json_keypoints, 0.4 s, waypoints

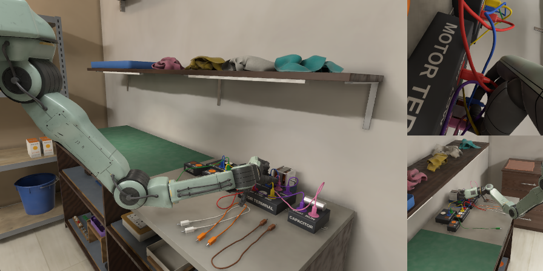R 793 -320 75, 88 -32 -35, 38 91 13, 0, tips 20 41 129, 25 66 131, 8 54 76, -14 52 67. Base. Camera -25 -810 468, 65 72 -25, 75 -66 3
{"arm": {"points": [687.6, -281.9, 117.4, 789.5, -329.2, 74.1, 797.2, -311.0, 76.8], "thumb": [20.3, 41.2, 128.8], "index": [24.6, 66.2, 131.3], "middle": [8.3, 54.1, 75.6], "ring": [-14.0, 51.9, 66.8]}, "base": [0.0, 0.0, 0.000]}

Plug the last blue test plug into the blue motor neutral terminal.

{"arm": {"points": [687.7, -281.2, 112.0, 789.7, -328.5, 68.9, 797.4, -310.2, 71.7], "thumb": [22.9, 53.4, 123.6], "index": [26.6, 55.3, 125.3], "middle": [8.3, 54.2, 75.5], "ring": [-14.0, 51.6, 67.0]}}
